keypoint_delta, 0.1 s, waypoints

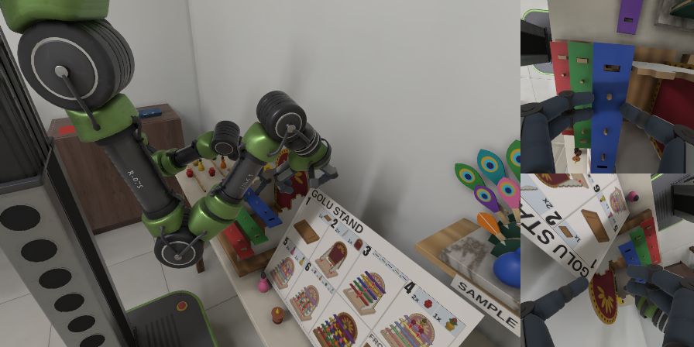R 99 374 561, -3 94 34, -100 0 -9, 46, tips 0 -32 129, 12 31 130, -12 31 130. L -35 526 735, 0 100 0, 88 0 47, 32, tips 0 24 129, 12 -25 131, -12 -24 131. Base. Camera 666, 0 51 86, 100 1 0

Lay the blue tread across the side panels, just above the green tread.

R500500500504500501495500500t500500500i500500500m500500500 L500511502488499494512499508t500493497i500505499m500505498
